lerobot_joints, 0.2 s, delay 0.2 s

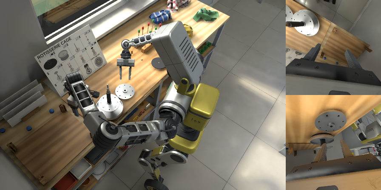R joints 81 48 -96 86 -44 72 -93, 426 -130 121, -32 69 -65, -90 -44 -2, 44. L joints 135 46 -125 92 119 -89 37, 457 266 304, 0 0 -100, 0 100 0, 80. Torso joints 407. Base. Camera -8 722 1276, 19 -55 -81, -91 -42 7
{"right_j1.pos": 80.6, "right_j2.pos": 48.3, "right_j3.pos": -95.6, "right_j4.pos": 85.5, "right_j5.pos": -44.2, "right_j6.pos": 71.5, "right_j7.pos": -93.1, "right_grip.pos": 40, "left_j1.pos": 134.6, "left_j2.pos": 45.6, "left_j3.pos": -125.0, "left_j4.pos": 91.8, "left_j5.pos": 119.5, "left_j6.pos": -89.3, "left_j7.pos": 36.5, "left_grip.pos": 73, "t1.pos": 406.9, "forward.pos": 0.0, "left.pos": 0.0, "turn_left.pos": 0.0}

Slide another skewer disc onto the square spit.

{"right_j1.pos": 79.2, "right_j2.pos": 47.8, "right_j3.pos": -95.7, "right_j4.pos": 84.0, "right_j5.pos": -43.8, "right_j6.pos": 71.5, "right_j7.pos": -93.7, "right_grip.pos": 40, "left_j1.pos": 134.6, "left_j2.pos": 45.6, "left_j3.pos": -125.0, "left_j4.pos": 91.8, "left_j5.pos": 119.5, "left_j6.pos": -89.3, "left_j7.pos": 36.5, "left_grip.pos": 73, "t1.pos": 407.0, "forward.pos": 0.0, "left.pos": 0.0, "turn_left.pos": 0.0}
